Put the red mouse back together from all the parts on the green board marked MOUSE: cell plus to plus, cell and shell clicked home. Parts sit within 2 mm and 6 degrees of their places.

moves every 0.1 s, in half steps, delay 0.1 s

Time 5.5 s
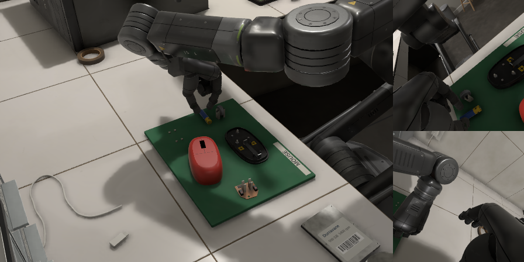C540 R502585457500600500404500471096t515488623i521606624m504606625r487607622l472604602e499542539 L500636428500600500409501458005t515468624i516439625m506456574r490460566l479461559e542578388

L500514500t500497500i500503500
L502512500t500495500i500505500
L502508502t500495500i501505500
Lt500495500i501504500
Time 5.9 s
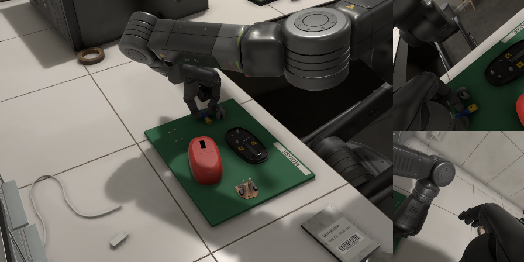C540 R502585457500600500404500471096t515488623i521606624m504606625r487607622l472604602e499542539 L499639428501600500410501457000t515464624i516442626m506456574r490460566l479461559e542580389

Lt500499499i500502499
Lt501495498i501506498m500500498r500500499l500500499
Lt500493497i501508497m500500497r500500497l501500497
Lm500500497
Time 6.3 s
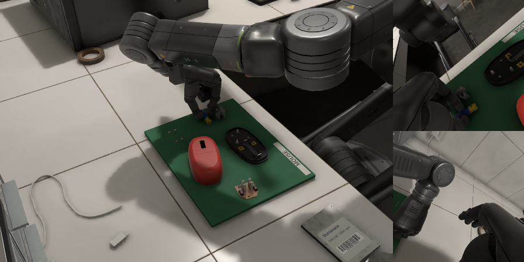C540 R502585457500600500404500471096t515488623i521606624m504606625r487607622l472604602e499542539 L500639428501600500410501457000t515463624i516443626m506456573r490460565l479461559e542580389

Lm500500497r500500497l501500497
Lm500500497r500500497
Lm500500497r500500497l500500498
L500498500m500500497r500500497l500499498
